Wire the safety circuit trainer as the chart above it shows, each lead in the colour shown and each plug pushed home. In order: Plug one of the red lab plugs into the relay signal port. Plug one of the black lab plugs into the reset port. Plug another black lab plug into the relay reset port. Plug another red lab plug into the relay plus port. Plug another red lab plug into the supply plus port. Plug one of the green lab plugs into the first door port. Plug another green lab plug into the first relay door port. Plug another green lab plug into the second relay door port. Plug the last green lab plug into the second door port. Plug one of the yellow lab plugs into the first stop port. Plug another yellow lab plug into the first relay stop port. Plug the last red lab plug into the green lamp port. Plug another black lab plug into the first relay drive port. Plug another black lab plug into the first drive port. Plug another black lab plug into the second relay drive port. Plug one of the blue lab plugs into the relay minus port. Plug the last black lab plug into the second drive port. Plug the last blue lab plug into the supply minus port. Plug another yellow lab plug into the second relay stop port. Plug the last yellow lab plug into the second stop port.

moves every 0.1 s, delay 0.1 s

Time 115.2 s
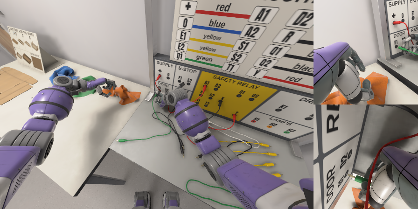C552 R498623361432518571520598494002t518534607i519555609m507545562r490543555e554599261 L436613357555583503447537424011t517471607i517434608m507456574r490460566e409579268 E500552

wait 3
R501500502
R502500503
R502500504
R502500504
R502500504
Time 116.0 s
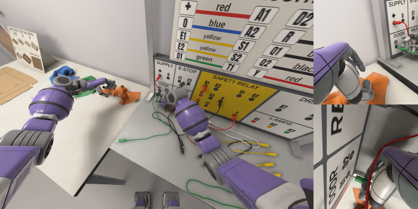C552 R499623362432518571520598494002t518534607i519555609m507545562r490543555e554599262 L436613357555583503447537424011t517471607i517434608m507456574r490460566e409579268 E500552

hold
hold
R501500501t501514493i503487492
Rt501516491i503485490
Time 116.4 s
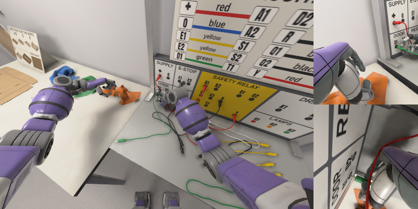C552 R499623363432518571520598494002t518534607i519555609m507545562r490543555e554599262 L436613357555583503447537424011t517471607i517434608m507456574r490460566e409579268 E500552

Rt502518490i504483489
Rt502520487i504481486
R502499502501501500500t503522486i505479484
R503499503
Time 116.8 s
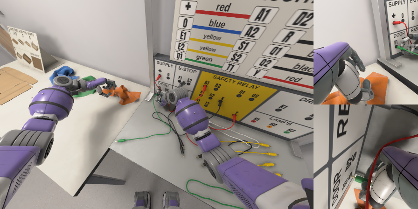C552 R500623363432518571520598494001t518534607i519555609m507545562r490543555e554599262 L436613357555583503447537424011t517471607i517434608m507456574r490460566e409579268 E500552

R502499503
R502499504
R502499505
R503500505
